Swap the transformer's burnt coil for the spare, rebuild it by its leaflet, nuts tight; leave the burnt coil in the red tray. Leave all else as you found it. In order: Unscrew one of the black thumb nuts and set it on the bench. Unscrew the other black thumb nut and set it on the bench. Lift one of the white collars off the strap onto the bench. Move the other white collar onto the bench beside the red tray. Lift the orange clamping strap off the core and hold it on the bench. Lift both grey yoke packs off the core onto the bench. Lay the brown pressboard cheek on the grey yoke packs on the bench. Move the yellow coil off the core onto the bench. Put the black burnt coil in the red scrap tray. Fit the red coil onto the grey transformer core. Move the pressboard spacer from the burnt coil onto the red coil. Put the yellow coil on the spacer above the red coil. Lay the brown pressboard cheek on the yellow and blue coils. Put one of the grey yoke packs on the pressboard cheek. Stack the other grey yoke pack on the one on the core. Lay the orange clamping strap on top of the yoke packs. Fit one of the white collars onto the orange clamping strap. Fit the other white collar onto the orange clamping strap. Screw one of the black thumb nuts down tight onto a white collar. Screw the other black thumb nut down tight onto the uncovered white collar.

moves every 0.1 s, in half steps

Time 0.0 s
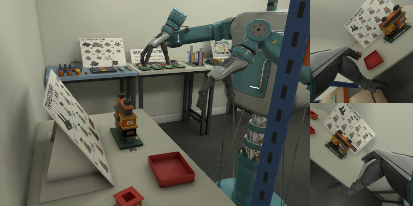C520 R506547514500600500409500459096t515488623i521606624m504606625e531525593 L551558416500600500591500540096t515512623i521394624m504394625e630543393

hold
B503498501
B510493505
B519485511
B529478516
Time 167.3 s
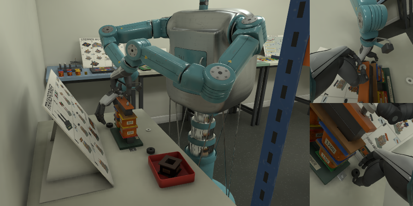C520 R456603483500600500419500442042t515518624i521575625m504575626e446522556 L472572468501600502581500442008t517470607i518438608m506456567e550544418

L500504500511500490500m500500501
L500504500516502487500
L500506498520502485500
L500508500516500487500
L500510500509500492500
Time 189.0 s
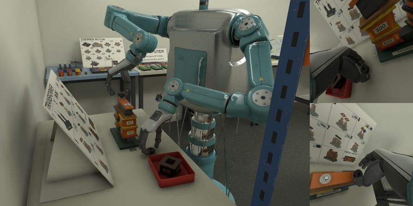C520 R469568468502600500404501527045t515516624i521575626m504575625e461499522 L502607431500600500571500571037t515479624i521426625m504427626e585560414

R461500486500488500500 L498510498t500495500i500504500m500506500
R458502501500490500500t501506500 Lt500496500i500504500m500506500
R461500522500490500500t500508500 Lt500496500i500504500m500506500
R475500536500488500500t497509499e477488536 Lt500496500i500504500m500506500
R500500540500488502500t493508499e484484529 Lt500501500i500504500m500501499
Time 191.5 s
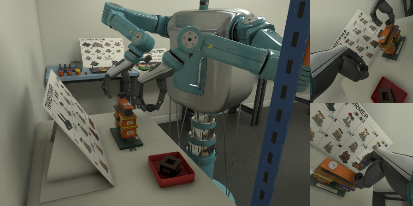C520 R469569464501600502403502476051t509510625i521575626m504575625e457497529 L501559412499600500599500488023t516473624i521435625m504436626e594528398

R459500486498490500500t508505500 L498448476500536500500
R459500509498490500500t504508500 L497480484500524498500
R468500527500488500500t500511499 L499512492500512498500
R490502540500488500500t495510499e484488537 L500520500t500489497i499506498
R511502543500488502500t488507499 Lt500491498i499505498m500504498
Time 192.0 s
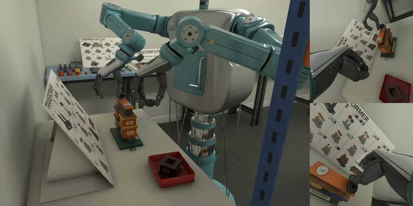C520 R461568465501600501406501467038t528522624i521575626m504575625e453496535 L501555408500600500595500470022t515473624i521435625m504436625e592527397

R533502531502486500500t487499500
R545504513502486500500t488491501 Li500505499m500504499
R545506489502486498500t493485502
R538504472500486498500t498483503
R520502458500488500500t505486503 L500500498
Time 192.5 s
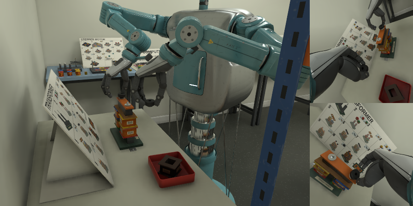C520 R469569467501600501410502456042t504518623i521575626m504575625e453495535 L501555409500600500595500470023t515473624i521435625m504436625e592527398

R499500456500490500500t510493502
R478500463500488500500t511500501
R462500478498488500500t509506500
R458500503498490500500t505510500e486496529
R463500522498490500500t500513500
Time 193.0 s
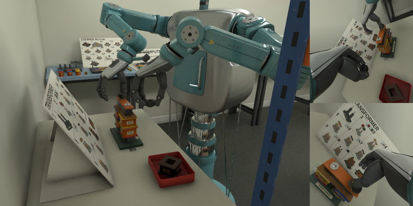C520 R465569460501600501415502448052t524509625i521575626m504575625e453496535 L501555409500600500595500470023t515473624i521435625m504436625e592527398

R484500537500488500500t494512499
R503502544502488502500t488510499
R524504537502486500500t485500500
R542506522502486500500t486492502
R548504498502486500500t489484503
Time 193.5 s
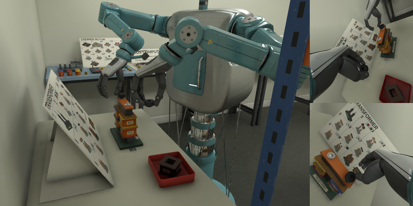C520 R465568467500600501420501440024t514536620i521575626m504575625e451495542 L501555409500600500595500470023t515473624i521435625m504436625e591527398

R545504481502486498500t495478504e510500474
R533506466500486498500t502473505e512500472 Le502494498
R520504460500486498500t509469506
R506506463499488496500t516469505
R493506471499488496500t523473504
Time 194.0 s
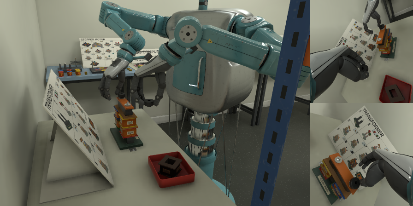C520 R467568460499600502428501431039t493522621i521575626m504575625e452495538 L500555409500600500595500470023t515473624i521435625m504436625e592526397

R485506492499490496500t529478503
R484506513498490498500t532486503
R499506529498490498500t532493501
R514508536500492498500t527496500
R515510530500492498500t521496499e492498526
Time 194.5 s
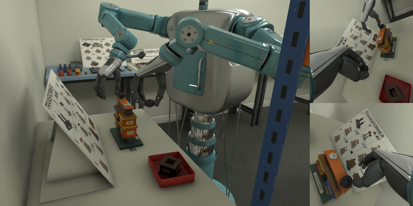C520 R462568463500600502435501424045t517515624i521575626m504575625e449496545 L501556409500600500595500470023t515473624i521435625m504436625e592526397

R512510522500490500500t516492500e495496519
R524508522500488500500
R544508523500488498500
R561508516500488498500t507484501
R572508505498488498500t506479501
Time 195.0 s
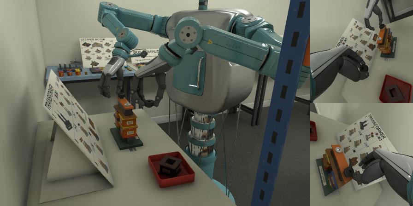C520 R465568468499600501443500418031t520530623i521575626m504575625e448495550 L500556409500600500595500470023t515473624i521435625m504436625e592526397

R563508500t507474502
R524500496t497493500 Lm501505498
Rt489507500
Rt489511500
Rt493509499
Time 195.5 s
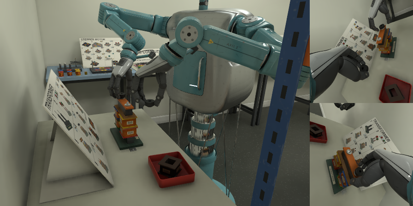C520 R473569468500600500446500416048t518513625i521575626m504575625e449496547 L501555409500600500595500470023t515473624i522435625m504436625e592526397

hold
Rt499504500i500495500m500495500
R500506500t500504500
R500506500t500504500i500494500m500495500
Rt500504500i500494500m500495500
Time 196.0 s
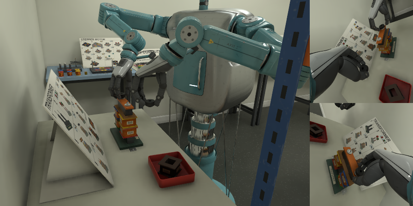C520 R473570468500600500446500416036t516520624i521570626m504571625e449496547 L501555409500600500595500470023t515473624i522435625m505436625e592526397

Rt500504500i500494500m500495500
Rt500504500i500494500m500495500
Rt500504500i500499500m500495500
Rt499504500m500501500 Lt501491499i499505499
R502502502500520500500t499504500m500501500
